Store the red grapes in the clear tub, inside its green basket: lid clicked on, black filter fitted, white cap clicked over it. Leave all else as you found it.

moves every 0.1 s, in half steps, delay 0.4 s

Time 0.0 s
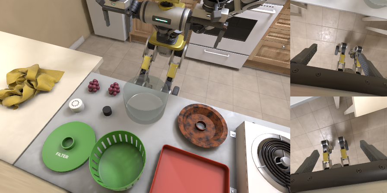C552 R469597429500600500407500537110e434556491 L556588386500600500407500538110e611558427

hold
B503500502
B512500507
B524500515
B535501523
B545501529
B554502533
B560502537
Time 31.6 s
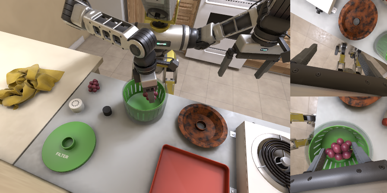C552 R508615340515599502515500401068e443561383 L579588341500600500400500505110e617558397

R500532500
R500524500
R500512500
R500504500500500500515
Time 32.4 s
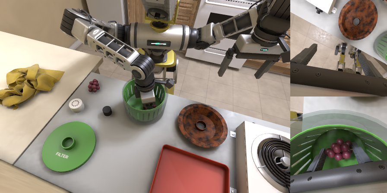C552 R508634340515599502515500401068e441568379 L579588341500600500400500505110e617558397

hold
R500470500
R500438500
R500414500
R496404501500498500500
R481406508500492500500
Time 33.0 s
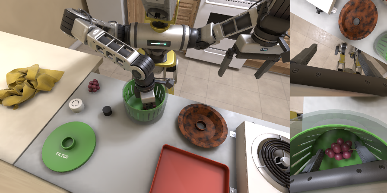C552 R508633340515599502515500401083e441568379 L579588341500600500400500505110e617558397

R464418517501484502497
R439450525499476504500e462486533
R420482533498468507500
R411498536498464507500
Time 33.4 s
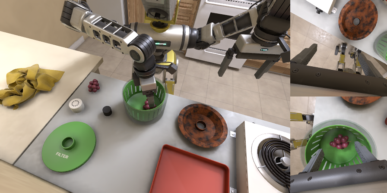C552 R507614340515599502516500401083e442563382 L579588341500600500400500505110e617558397

R412500535499464504497
R412502535499466504500
R412504535498466507500
R412512535496464507500
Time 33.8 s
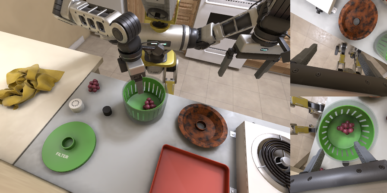C552 R493605346511599504535499406080e434560389 L579588341500600500400500505110e617558397

R412522535497464505497
R414536535497466505500e437542547
R416548534497466505500e438550550
R418554533497466505500e441558552
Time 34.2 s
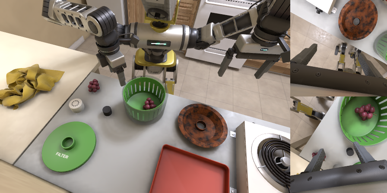C552 R474606354506600504559499419077e419565397 L579588341500600500400500505110e617558397

R420554531497468503500e447562554
R435544526497474503500
R451532519497480503500
R474518510
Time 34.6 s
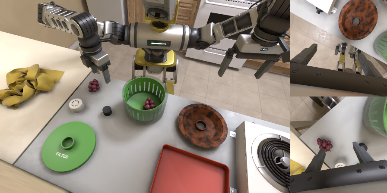C552 R455614362502600502578500437074e405575407 L579588341500600500400500505110e617558397

R492506502500496500500
R500500500
hold
R500504500
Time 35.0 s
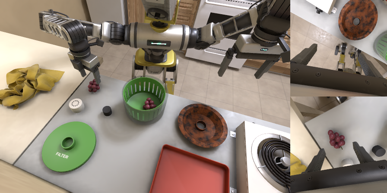C552 R442623367500600500588499452074e395587417 L579588341500600500400500505110e617558397

R502524501500504500500
R503546503500508500500
R501554502
R500552500500502500497
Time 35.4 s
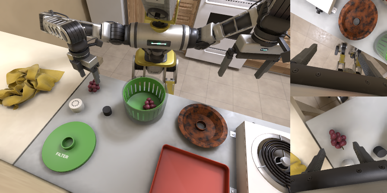C552 R442623367500600500588499453074e395588418 L579588341500600500400500505110e617558397

R500542500500500500496
R501530502
R500516500500500500497
R500504500
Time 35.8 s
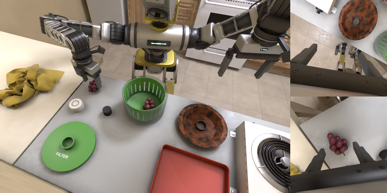C552 R442633367500600500586500450074e394591419 L579588341500600500400500505110e617558397

R500500500500500500497
hold
R500500500500500500497
hold
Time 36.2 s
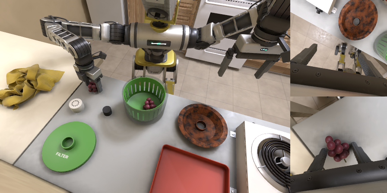C552 R442639367500600500586500450067e393593419 L579588341500600500400500505110e617558397

R500498500500500500497
hold
R500500500500500500497
hold
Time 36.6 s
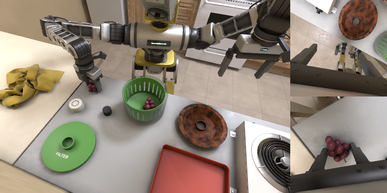C552 R442638367500600500586500450061e393593419 L579588341500600500400500505110e617558397

R500500500500500500497
hold
R500500500500500500497
hold
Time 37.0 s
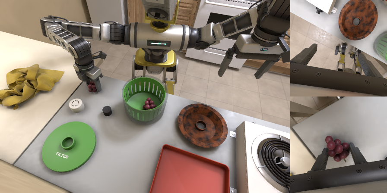C552 R442638367500600500586500450055e393593419 L579588341500600500400500505110e617558397

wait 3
R502474499
R505448496500502500500
R521430487498508501500e519454480
R537424478499514502500
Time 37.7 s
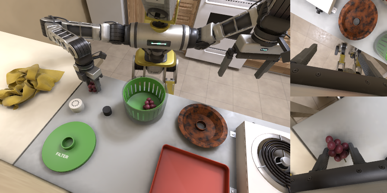C552 R442638367500600500586500450050e393593419 L579588341500600500400500505110e617558397

R555428468499520502500
R565438461496524501500
R569442458496524501500
R569444460497526503500
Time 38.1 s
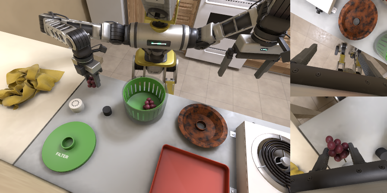C552 R445627365500600499584500446050e395588417 L579587341500600500400500505110e617558397

R571448459497526503500e570440455
R573454457497526503500e576444460
R578466453497528503500
R581480452497530503500
